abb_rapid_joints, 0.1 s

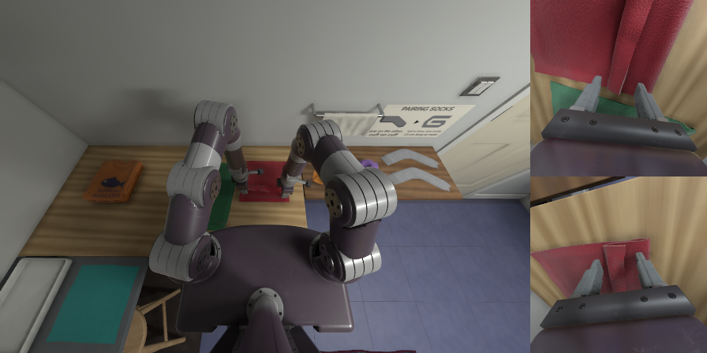R joints -15 30 57 83 11 2 -85, 395 -96 845, 12 4 -99, -99 1 -12, 60. L joints -14 59 5 114 0 -4 104, 416 103 849, 11 -3 -99, -99 0 -11, 60. Torso joints 791. Base. Head 0 60. Camera 10 0 1653, 50 0 -87, 0 -100 0
T_ROB_R: MoveAbsJ [-15.2,29.6,57.5,83.3,10.7,2.4,-85.1], vmax, fine, tool0;
T_ROB_R: g_MoveTo 59.6;
T_ROB_L: MoveAbsJ [-13.6,58.6,4.5,114.5,-0.2,-4.3,103.6], vmax, fine, tool0;
T_ROB_L: g_MoveTo 59.7;
Set_torso [791.3];
Set_base [0.0,0.0,0.0];
Set_head [0.0,60.1];

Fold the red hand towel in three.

T_ROB_R: MoveAbsJ [-15.6,35.4,49.3,87.8,8.0,0.9,-82.0], vmax, fine, tool0;
T_ROB_R: g_MoveTo 63.6;
T_ROB_L: MoveAbsJ [-13.9,59.7,5.0,112.4,6.1,-3.0,97.6], vmax, fine, tool0;
T_ROB_L: g_MoveTo 63.7;
Set_base [-0.1,0.0,0.0];
